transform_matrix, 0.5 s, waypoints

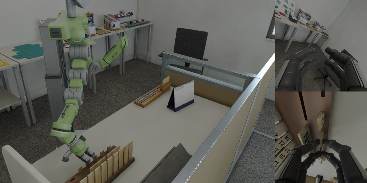R 139 -746 69, 43 15 -89, -68 70 -21, 1, tips 18 -8 147, 18 10 147, -18 6 146, -18 -6 146. L 422 481 333, 11 98 -15, 82 0 58, 20, tips 19 18 147, 18 -18 147, -18 -18 147, -18 18 147. Base. Camera 229 -1612 939, 14 86 -48, 99 -14 4
right matrix: -0.598 -0.679 0.426 0.139 -0.696 0.704 0.145 -0.746 -0.398 -0.210 -0.893 0.069; gripper: 0.001; thumb: 0.018 -0.008 0.147; index: 0.018 0.010 0.147; middle: -0.018 0.006 0.146; ring: -0.018 -0.006 0.146
left matrix: -0.569 0.815 0.108 0.422 0.184 -0.002 0.983 0.481 0.801 0.579 -0.148 0.333; gripper: 0.020; thumb: 0.019 0.018 0.147; index: 0.018 -0.018 0.147; middle: -0.018 -0.018 0.147; ring: -0.018 0.018 0.147
base: 0.000 0.000 0.000

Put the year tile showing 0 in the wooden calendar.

right matrix: -0.598 -0.679 0.426 0.138 -0.696 0.704 0.145 -0.745 -0.398 -0.210 -0.893 0.084; gripper: 0.000; thumb: 0.018 0.006 0.141; index: 0.018 -0.010 0.138; middle: -0.018 -0.009 0.138; ring: -0.018 0.011 0.138
left matrix: -0.570 0.815 0.108 0.422 0.185 -0.002 0.983 0.481 0.801 0.580 -0.150 0.333; index: 0.018 -0.018 0.146; ring: -0.018 0.019 0.147
